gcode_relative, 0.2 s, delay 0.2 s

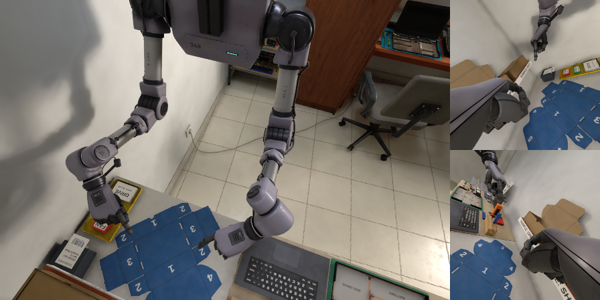R 592 -140 1135, 17 19 -97, 63 73 26, 0, tips 32 78 94, 26 107 124, 5 40 64, -11 37 59, -27 36 55. L 560 188 1136, 15 -19 -97, -60 76 -24, 0, tips 33 -78 94, 26 -110 122, 5 -40 64, -11 -37 59, -27 -36 55. Base. Camera 712 243 1921, -52 -17 -84, -33 95 1

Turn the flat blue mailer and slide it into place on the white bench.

T1 G91 G1 X0.0 Y0.1 Z-16.9
T2 G91 G1 X-0.3 Y0.0 Z-17.3
